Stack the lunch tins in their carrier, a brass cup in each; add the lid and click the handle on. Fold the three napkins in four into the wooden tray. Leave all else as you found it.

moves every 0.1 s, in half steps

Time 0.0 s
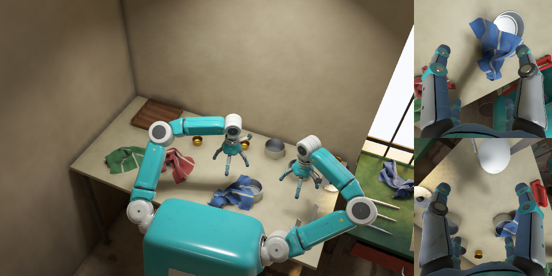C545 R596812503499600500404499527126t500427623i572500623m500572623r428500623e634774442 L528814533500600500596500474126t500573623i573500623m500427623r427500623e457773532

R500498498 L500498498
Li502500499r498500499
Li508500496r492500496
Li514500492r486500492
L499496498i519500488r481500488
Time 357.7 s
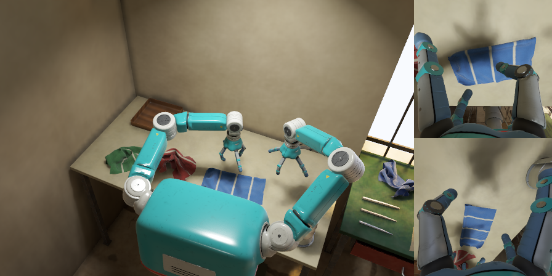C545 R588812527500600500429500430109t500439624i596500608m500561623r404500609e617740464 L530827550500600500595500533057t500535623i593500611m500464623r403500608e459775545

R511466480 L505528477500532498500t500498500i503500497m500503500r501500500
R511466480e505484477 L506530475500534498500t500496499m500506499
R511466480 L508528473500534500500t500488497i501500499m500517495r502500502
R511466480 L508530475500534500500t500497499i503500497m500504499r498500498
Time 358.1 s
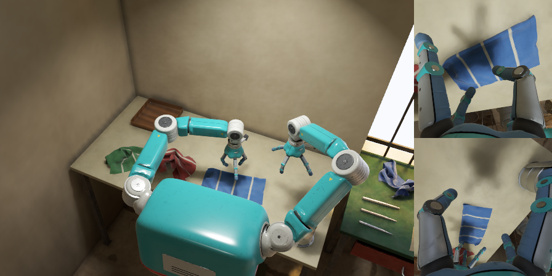C545 R590805523500600500429500430109t500439624i596500608m500561623r404500609e619737458 L532834545500600500600500508038t500527621i592500612m500476621r407500612e460779546

R513466480 L507530477500534500500t500502501i502500498m500496501r498500498
R513466478 L505530479500532500500i502500498r497500497
R514466477 L505534481500528500500r497500497
R515466471 L504538484500522500500i502500498m500498501r498500498
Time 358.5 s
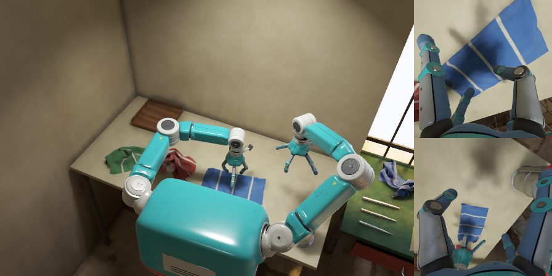C545 R594798519500600500429500430109t500439624i596500608m500561623r404500609e621735453 L533842541500600500599500484049t500531623i591500613m500469623r407500612e461783545

R518464467 L504538491500516498500i502500498
R518466467 L502536492500514498500
R515472471 L501532494500512500500i503500497r496500496
R509480478 L501524496500508500500
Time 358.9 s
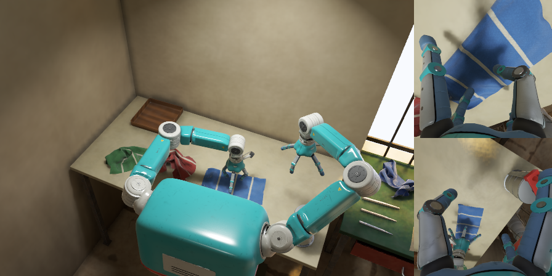C545 R597792512500600500429500430109t500439624i596500608m500561623r404500609e624735445 L534850539500600500597500475050t500531623i590500614m500468623r408500612e462788545

R506484485 L501516496500506500500i504500496
R502490492
R501494496
hold
hold
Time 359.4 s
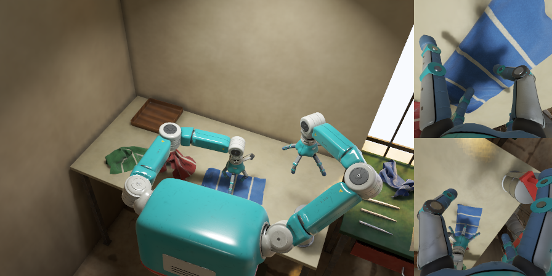C545 R598791511500600500429500430109t500439624i596500608m500561623r404500609e624735443 L534851539500600500596500473050t500531623i590500614m500468623r408500612e462789545

L498502500
L500508500
L500514500
L499520498
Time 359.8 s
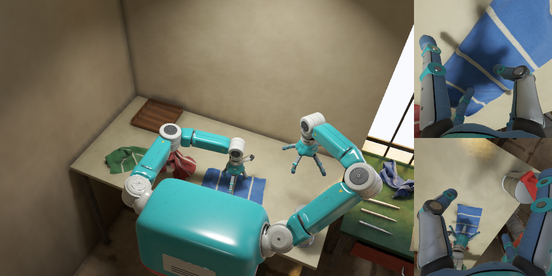C545 R598791511500600500429500430109t500439624i596500608m500561623r404500609e624735443 L534854540500600500596500473050t500531623i590500614m500468623r408500612e463790545

L499522498
L500520498
L500514498
L500508498
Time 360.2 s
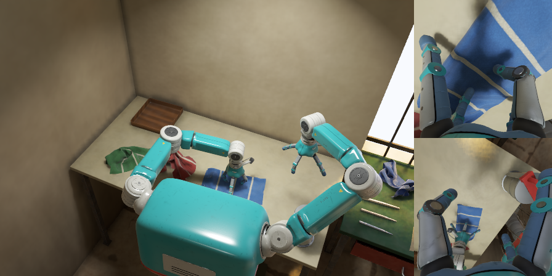C545 R598791511500600500429500430109t500439624i596500608m500561623r404500609e624735443 L534858539500600500596500473050t500531623i590500614m500468623r408500612e463793545

hold
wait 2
L498498500
L498502500
L499504498
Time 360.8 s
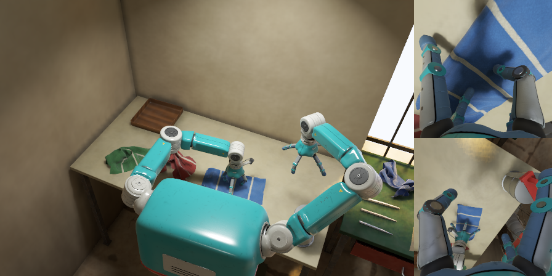C545 R598791511500600500429500430109t500439624i596500608m500561623r404500609e624735443 L534859539500600500596500473050t500531623i590500614m500468623r408500612e463794545

L500506498
L500506498
L500504498
L500504500
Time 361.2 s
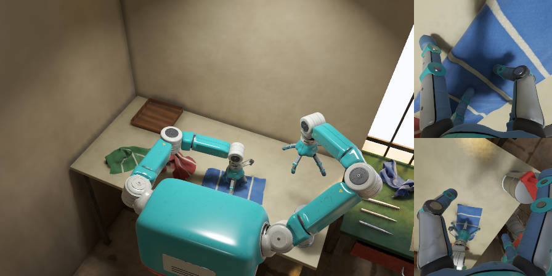C545 R598791511500600500429500430109t500439624i596500608m500561623r404500609e624735443 L534861539500600500596500473050t500531623i590500614m500468623r408500612e463795544

L498506500
hold
L500504498500498500500
hold
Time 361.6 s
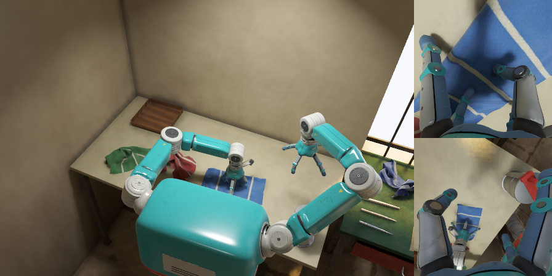C545 R598791511500600500429500430109t500439624i596500608m500561623r404500609e624735443 L534861539500600500596500474050t500531623i590500614m500468623r408500612e463795544

hold
hold
L498504500t500501501
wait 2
Lt500496501i507500494m500503501
Lt500495500m500504500
Lt500494500
